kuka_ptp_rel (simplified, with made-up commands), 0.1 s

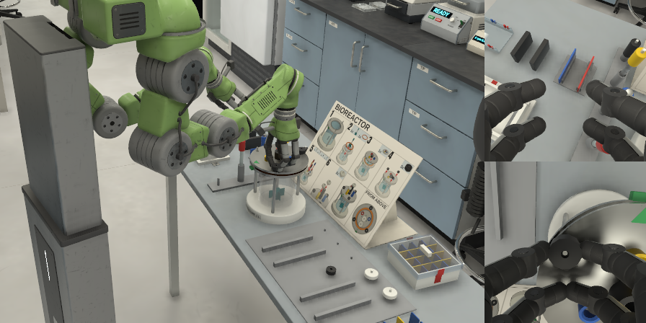R joints -17 -15 83 36 48 -132 -21, 494 -74 188, 0 -1 -100, 7 100 -1, 20, tips 19 -18 147, 18 19 146, -18 7 142, -18 -5 142. L joints -3 -38 66 90 16 -93 134, 534 224 247, 64 17 -75, 25 -97 0, 32, tips 18 24 147, 18 -24 147, -18 -25 147, -18 24 147. Torso joints 789. Base. Camera -480 -1223 1033, 51 71 -49, 82 -57 3

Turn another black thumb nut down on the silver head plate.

R: PTP_REL {A1 0.30, A2 -0.93, A3 0.39, A4 0.79, A5 0.01, A6 -0.22, A7 12.48}
R: GRIP(5.4)
L: PTP_REL {A1 -0.02, A2 0.00, A3 0.06, A4 0.01, A5 0.02, A6 -0.09, A7 0.04}
L: GRIP(32.3)
